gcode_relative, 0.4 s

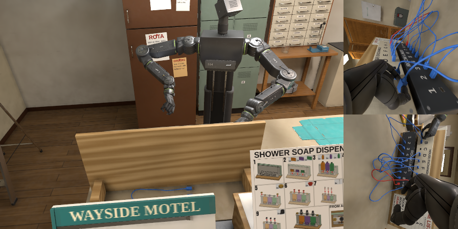R 473 -301 185, 56 -47 -68, 64 77 0, 16, tips 14 19 91, 14 59 91, 5 36 62, -8 34 56, -18 33 50. L 676 113 195, 63 7 -77, -27 95 -14, 5, tips 18 -26 91, 15 -49 92, 6 -38 52, -9 -36 46, -18 -35 42. Base. Camera 1737 30 1019, -82 -19 -54, -20 98 -4

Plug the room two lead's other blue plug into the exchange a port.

T2 G91 G1 X-6.2 Y-1.8 Z0.4 A0.0 B0.0 C0.0 S0.0
T2 M100 (thumb) -0.9 -0.8 0.1
